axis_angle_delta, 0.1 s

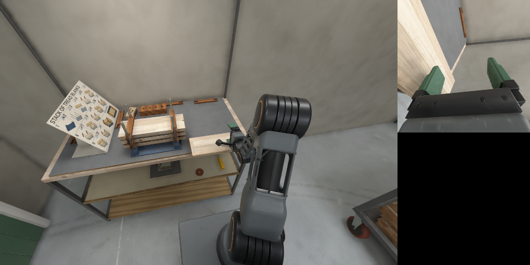R 534 -134 148, 97 -1 -24, 24 -1 97, 90. Base. Head -12 46. Camera 19 150 727, 68 -14 -72, -20 -98 0

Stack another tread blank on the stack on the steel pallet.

position: -2.5 0.5 -0.7; rotation: -0.04 -1.00 0.00 3.0; gripper: 5.4
